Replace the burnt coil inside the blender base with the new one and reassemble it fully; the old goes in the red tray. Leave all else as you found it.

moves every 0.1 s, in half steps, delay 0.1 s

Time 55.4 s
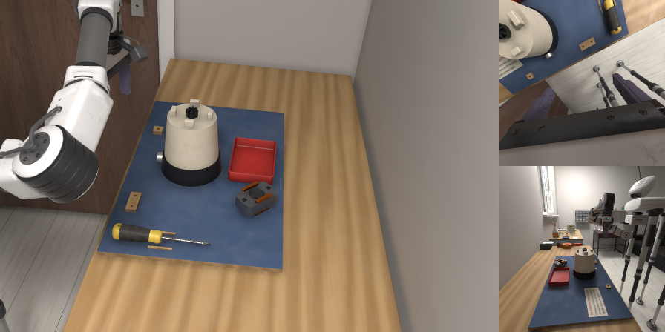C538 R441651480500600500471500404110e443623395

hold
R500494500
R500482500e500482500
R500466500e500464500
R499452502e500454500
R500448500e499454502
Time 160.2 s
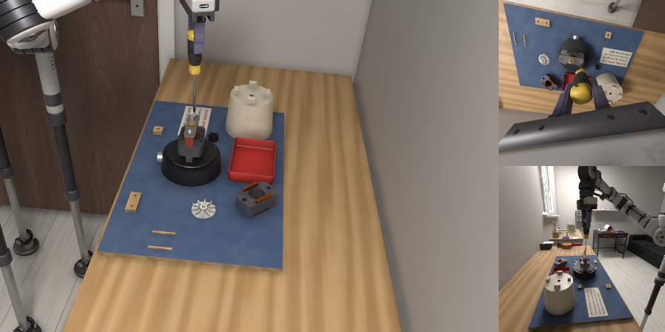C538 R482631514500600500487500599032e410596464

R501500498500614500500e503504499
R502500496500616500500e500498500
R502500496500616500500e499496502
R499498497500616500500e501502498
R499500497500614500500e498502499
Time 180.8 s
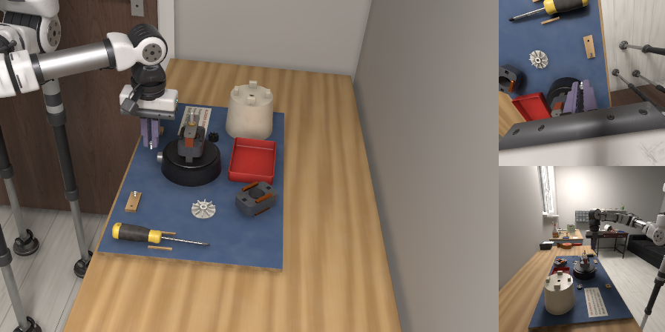C538 R459677477500600500400500506008e373628450

R464576441
R466578450
R475574463
R486564476
R494538490500498500500
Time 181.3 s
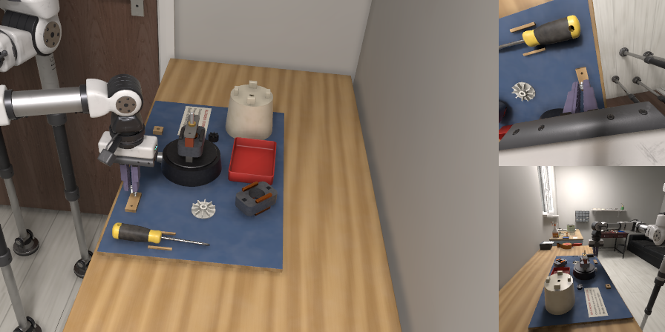C538 R452696465500600500400500506008e362639451

R497512496
R500500500500500500500
hold
R500500500
R500508500
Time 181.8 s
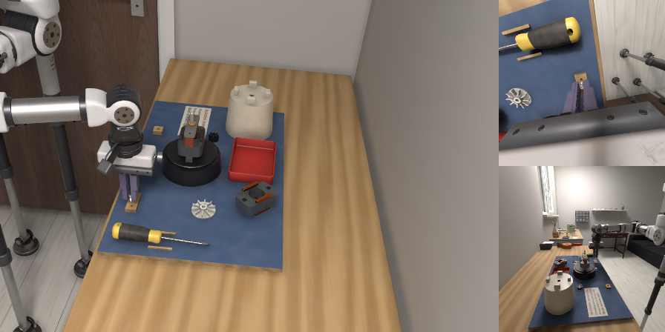C538 R452698464500600500400500506008e362640451

R502516501
R502520501
R501518498
R500516500
R500516500
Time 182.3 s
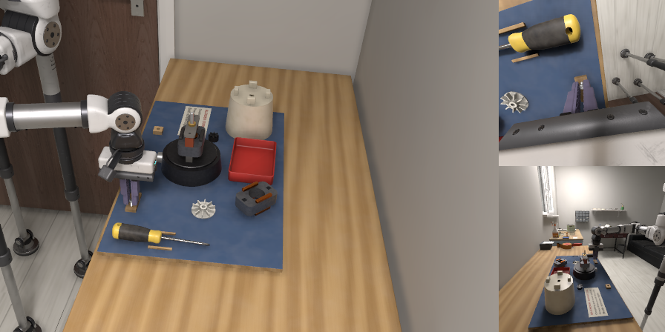C538 R452703464500600500400500506008e362642451

R500510500
hold
hold
R500502500500500500514
hold
hold
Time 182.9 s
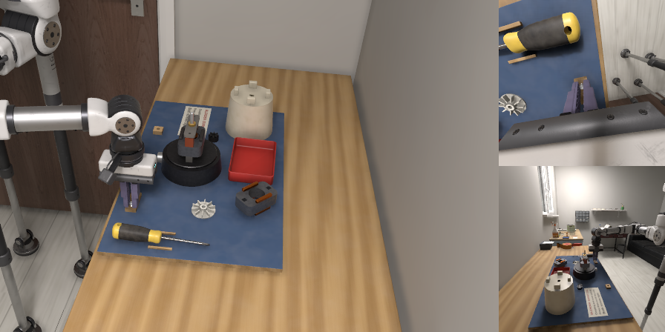C538 R452704464500600500400500506022e362642451

hold
hold
hold
R502488501
R503470504
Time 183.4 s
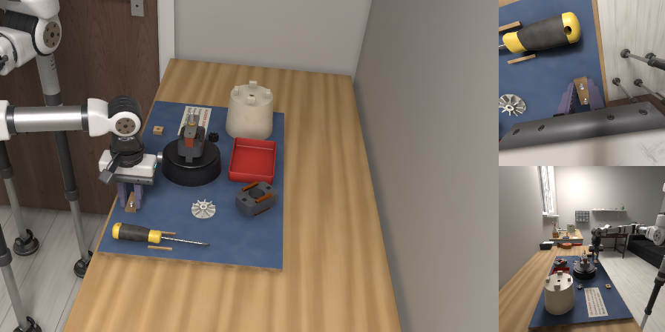C538 R452703464500600500400500506022e362642451

R508450511
R519430524
R528416536500500500520
R533410543e547458494
R536408547
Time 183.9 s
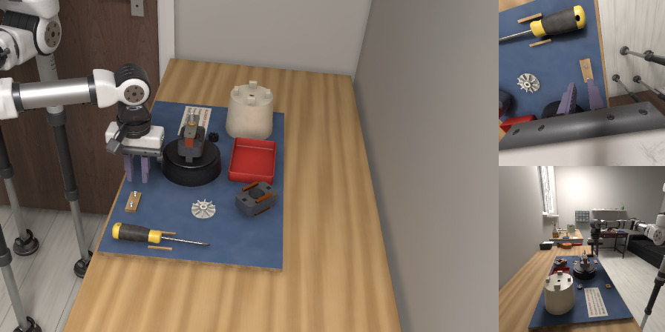C538 R457684472500600500400500506022e369632450

R539410549
R542412553
R543414555
R543416558
R548422563
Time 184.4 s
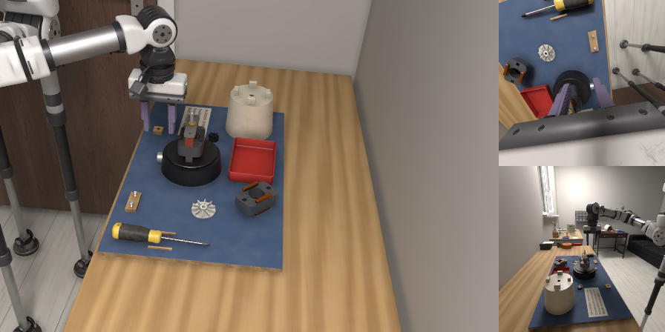C538 R468661486500600500400500506042e386618451

R550438566
R550462566
R543498558
R535540544
R523570529
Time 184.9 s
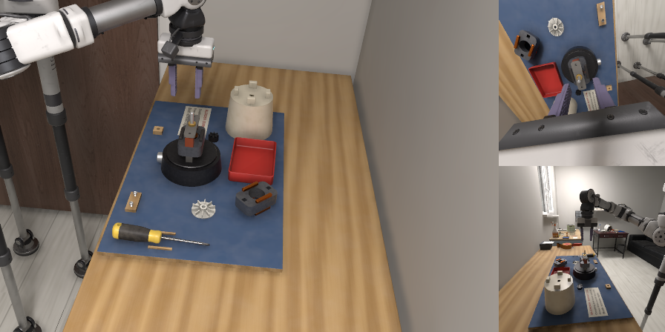C538 R480655502500600500400500506042e404612455

R512584516
R503568506
R499532502
R500506500
hold
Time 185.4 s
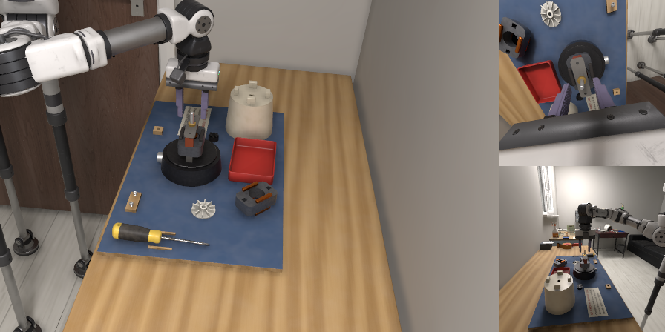C538 R481668504500600500400500506042e406618454

hold
R500516500
R500530500500498500500
R498536499
R500532500
R500520500
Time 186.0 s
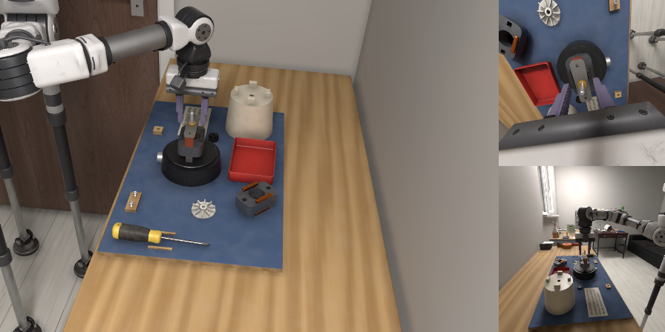C538 R481674504500600500400500505042e406621453

R500506500
hold
R500498500500500500460
R500500500500500500460
R500500500500500500460
hold
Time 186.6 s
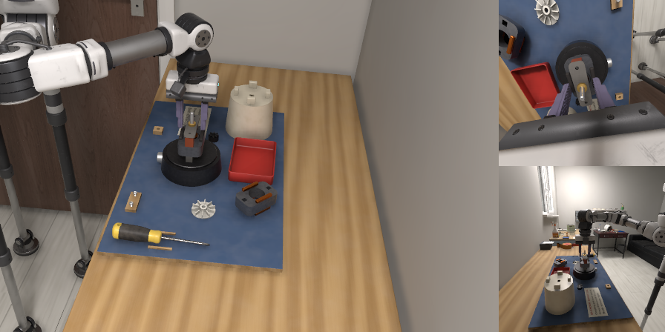C538 R481676504500600500400500505042e406621453

hold
R500500500500500500473
hold
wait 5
R500482500
R500462500
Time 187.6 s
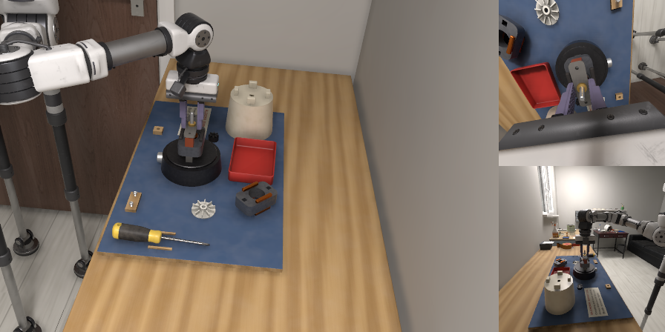C538 R481675504500600500400500505025e406621453

R500442500
R497434496
R489446478
R478466456
R464492432
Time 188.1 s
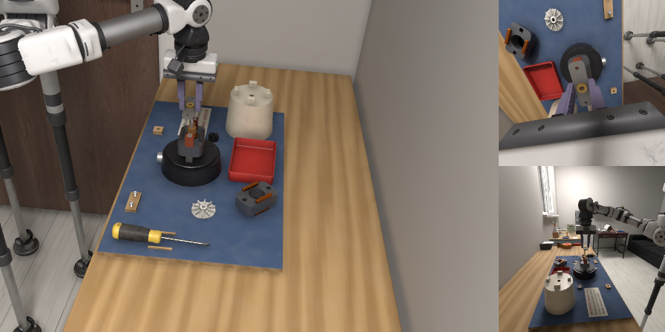C538 R478661498500600500400500505025e402615454

R455518416
R453546415
R457566424
R466584438
R472594451
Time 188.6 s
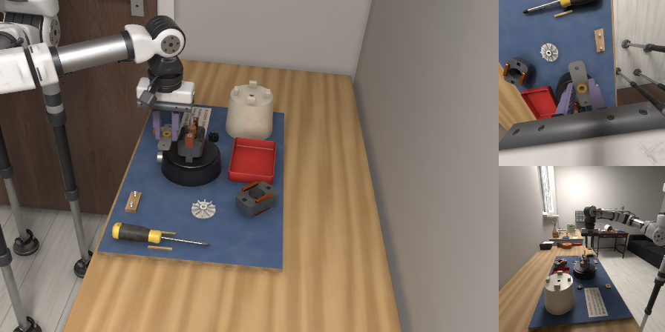C538 R468674479500600501400500505025e383625450

R479602463
R485604473
R491602484
R495594493
R497570496
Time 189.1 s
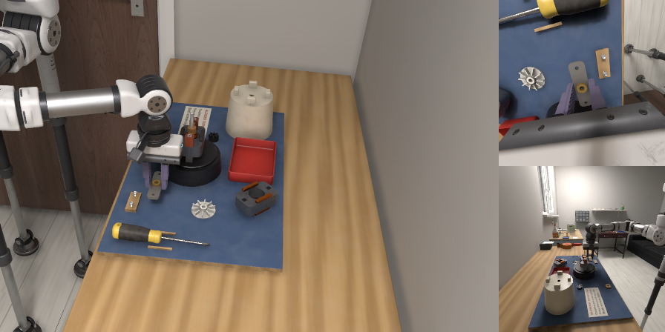C538 R465701473500600500400500505025e377639449

R498544499500500500513
R500520500
hold
hold
hold
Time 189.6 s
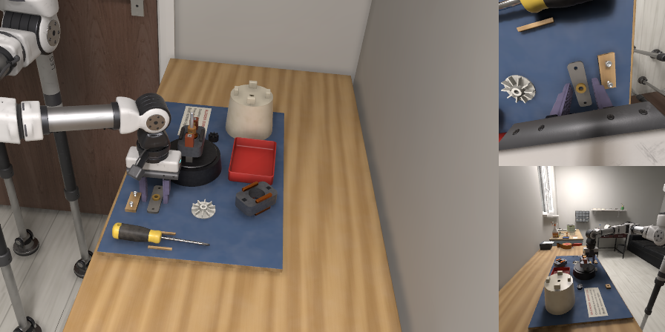C538 R464706473500600500400500505037e377641449

hold
R504480500
R504452500
R506422506
R508406514500500500497e515456501
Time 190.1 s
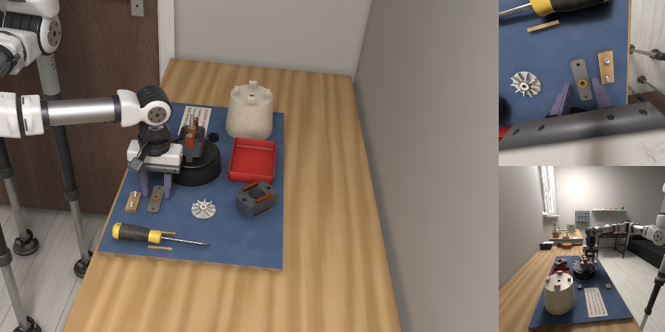C538 R465697473500600500400500505038e377637449

R517404523e522458501
R525410534
R534420546
R541430554
R548446563
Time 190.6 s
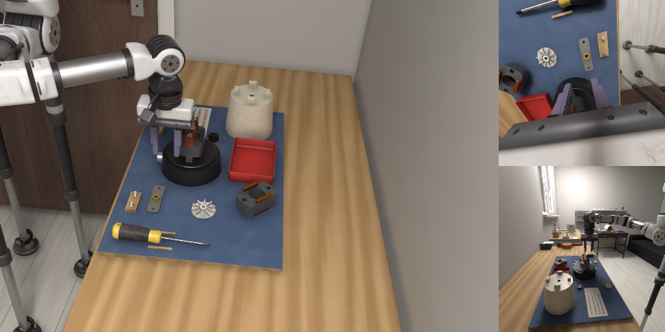C538 R473673485500600500400500505035e388625450

R549464565
R539488553
R525508537
R513512518
hold
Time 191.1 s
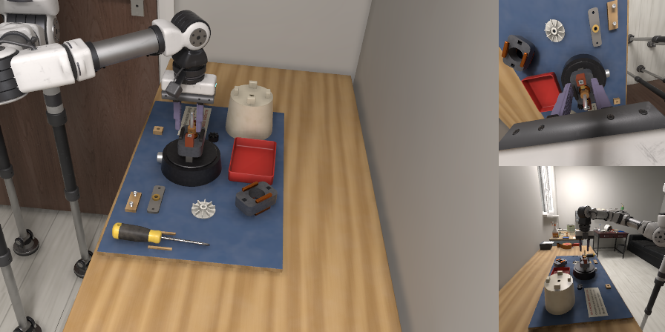C538 R481671495500600500400500505035e401622452

hold
hold
R500518500
R500538500
R501546498
R500542500
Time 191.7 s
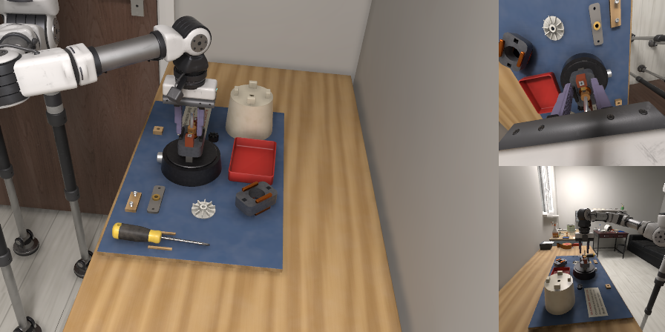C538 R481677495500600500400500505035e401625452

R500526500
hold
hold
R500500500498502499465
R500500500
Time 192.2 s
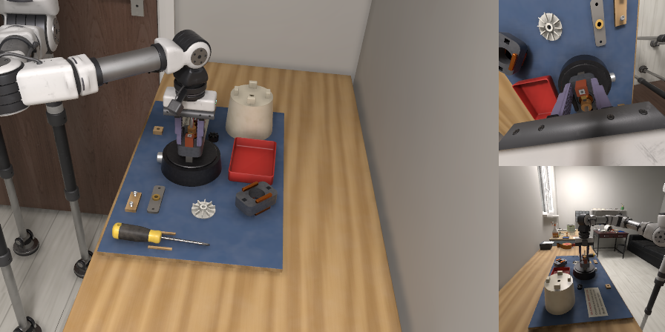C538 R481681495500600500400500505035e401626451

R500500500500500500500
hold
hold
hold
hold
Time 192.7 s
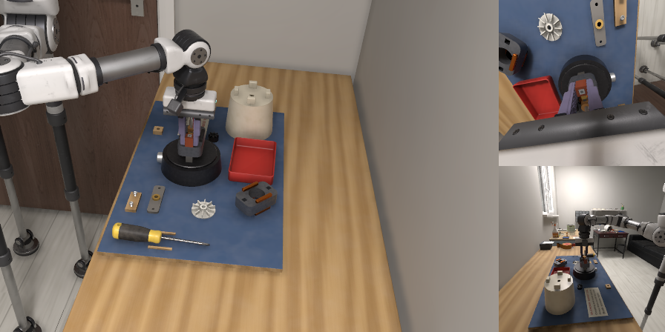C538 R481681495500600500400500505019e401626451

hold
R500488500
R500476500
R500458500
R503448499
R519456490
R538468480
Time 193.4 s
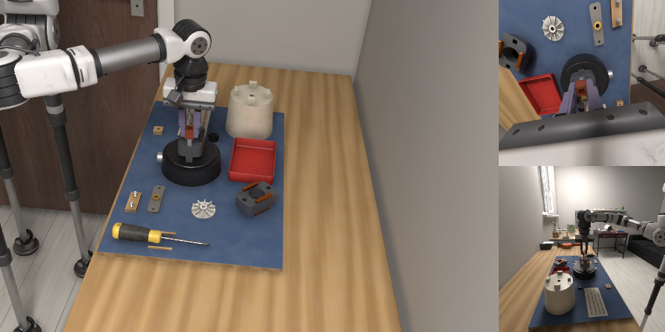C538 R482672494500600500400500505019e402622452

R563496468
R578524461
R576554462
R564576467
R546592475
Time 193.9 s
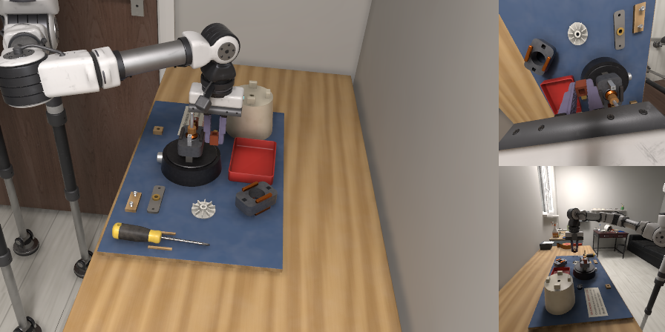C538 R499677486499600501400499505019e415626455

R530602482
R516600491
R509590496
R504566497
R502540501498500499513
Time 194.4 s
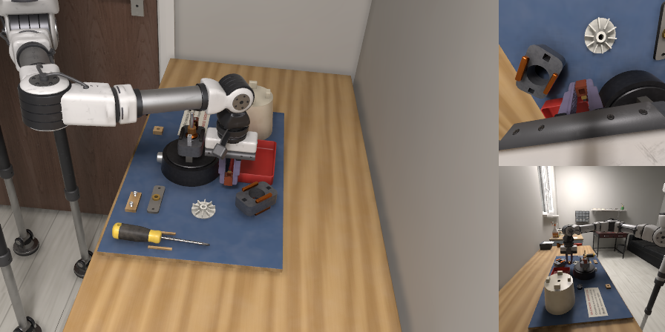C538 R505702483500600500400500505019e419638456

R500518500
hold
hold
hold
R499500502
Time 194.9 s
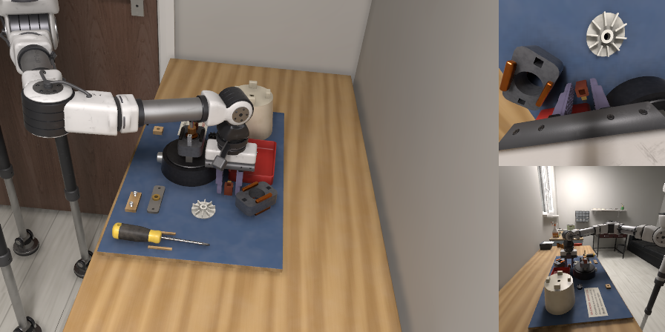C538 R505706483500600500400500505032e419639456

hold
R500500500
hold
R500496500
R500476500
R500450500
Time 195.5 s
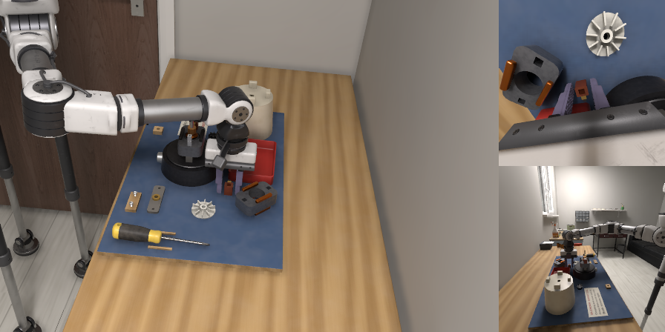C538 R505704483500600500400500505032e419638456

R498424504
R493410508
R490404515e495460502
R483406523502500501504
R476410532
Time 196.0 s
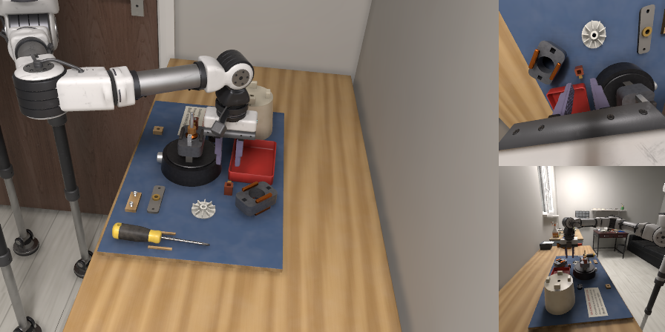C538 R503681486500600500400500505032e417627456

R468416542
R462426552
R456438560
R449456568
R445474572
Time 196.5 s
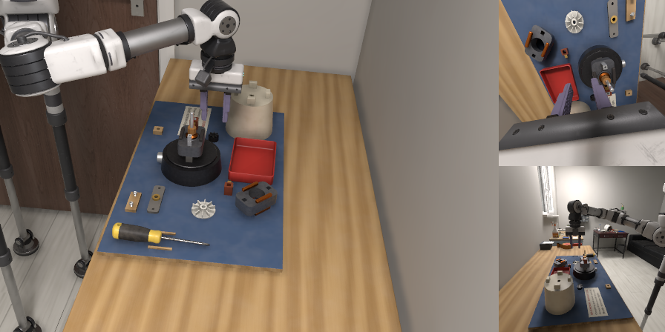C538 R492662501500600500400500505036e413617457

R449502568
R458528557
R473548537
R485552519
R495536509
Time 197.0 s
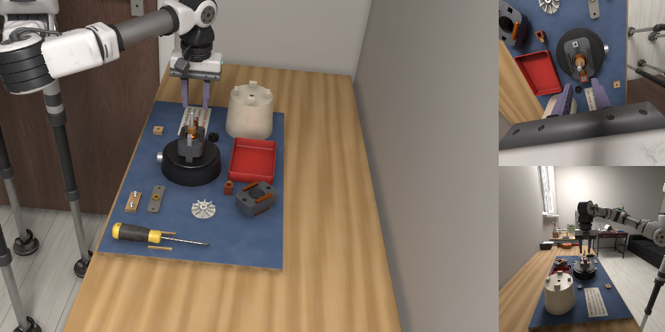C538 R482670513500600500400500505036e412618456

hold
hold
hold
R501520498
R501538498
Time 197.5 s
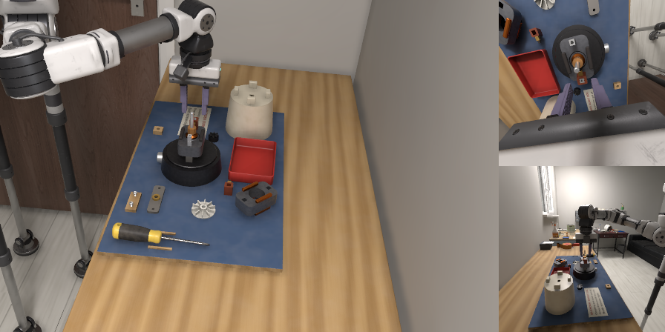C538 R482673513500600500400500505036e412620456

R500546500
R497542501
R499526502
R501508498
hold
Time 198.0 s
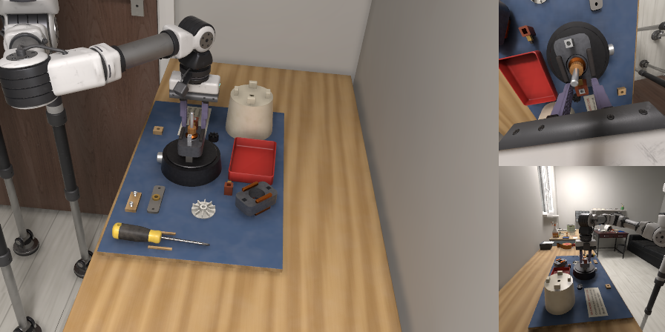C538 R482681513500600500400500505036e413624455

R500500500500500500464
R500500500
hold
hold
hold
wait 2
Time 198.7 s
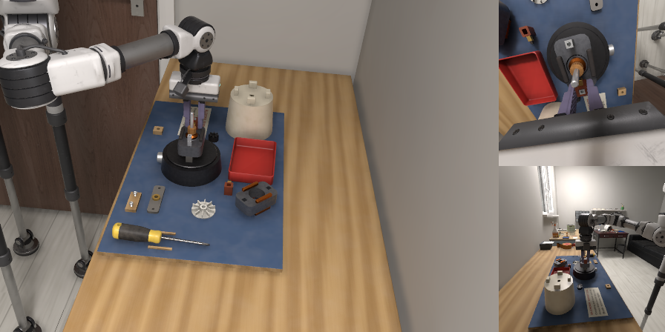C538 R482681513500600500400500505019e412624455

hold
R500488500
R500474500
R500452500
R499436506
R493446521
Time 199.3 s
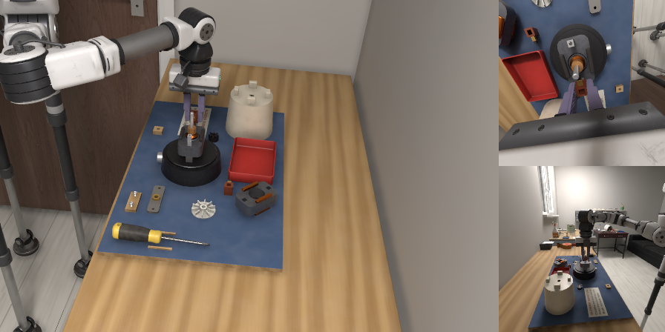C538 R482672514500600500400500505019e412620456

R484472537
R475508559
R470536575
R467554582
R467560582
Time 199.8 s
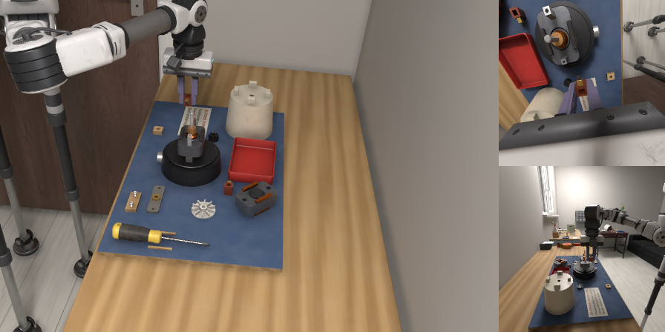C538 R475676529500600500400500505019e419618459

R466564579
R468568576
R470572572
R471574569
R475570557
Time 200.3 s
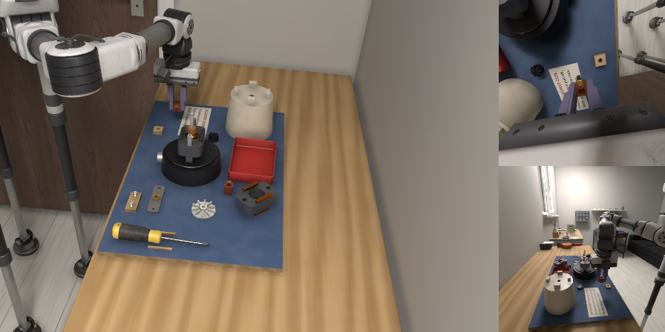C538 R466694549500600500400500505019e434623466

R481564542
R490548522
R496532507501500498513
R500516500
hold
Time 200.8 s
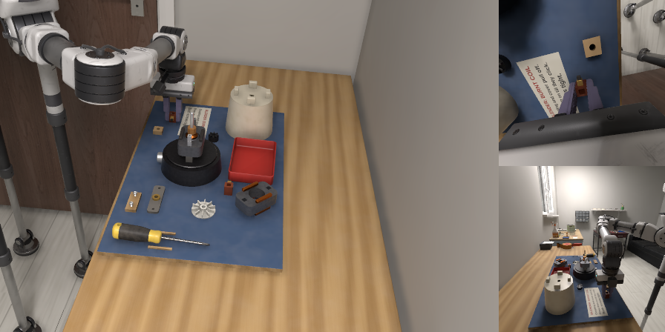C538 R463705555500600500400500505024e440629469

hold
hold
hold
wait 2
R500476500
R501452498
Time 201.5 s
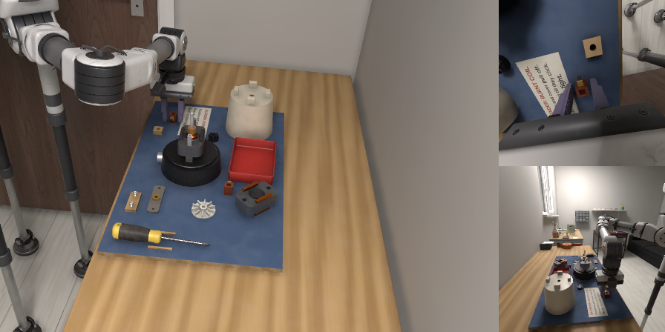C538 R463705555500600500400500505032e440628469

R503440490
R507438479e472474485
R514426462e458474477
R516414450499500502540
R518410442499500502540
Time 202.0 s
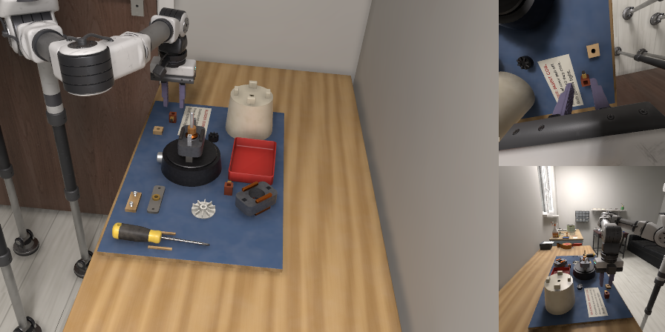C538 R466687549500600500400500505032e431620464

R520410438500500500540
R522412435500500500540
R523416433500500500540
R525420429499500502527
R525424425
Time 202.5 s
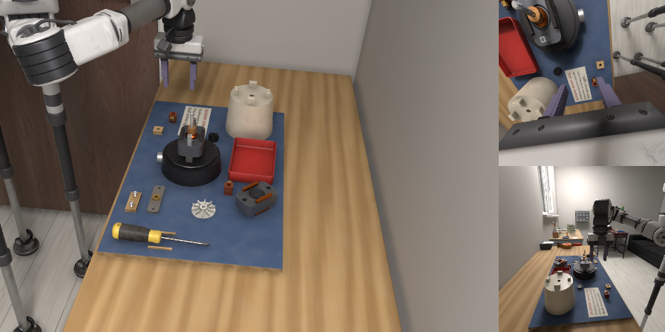C538 R471664532500600501400500505069e417613459

R527436417
R529452413
R528486420
R523522433
R516562450
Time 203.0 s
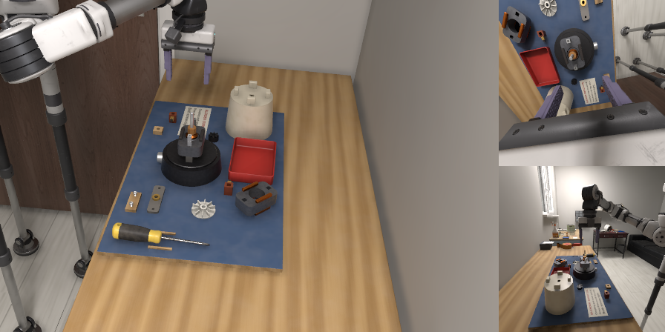C538 R479653511500600501400500505074e409614456

R513588464
R507598479
R502590492
R499556497
hold
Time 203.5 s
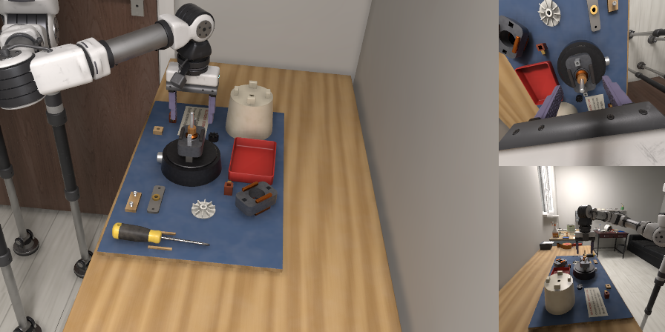C538 R481675504499600500400499505074e407625453

R500500500
hold
R500502500
R500520500
R500538500
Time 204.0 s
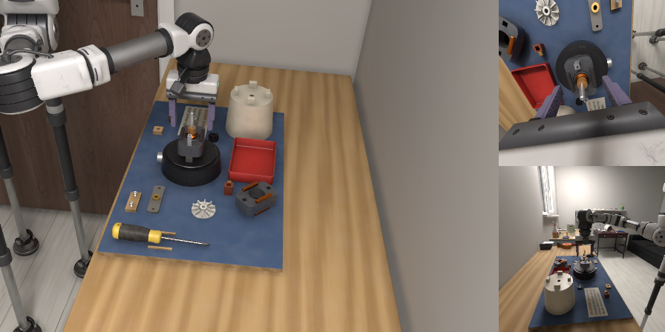C538 R481677504500600500400500505074e407626453

R500548500
R500544500
R499526502
hold
hold
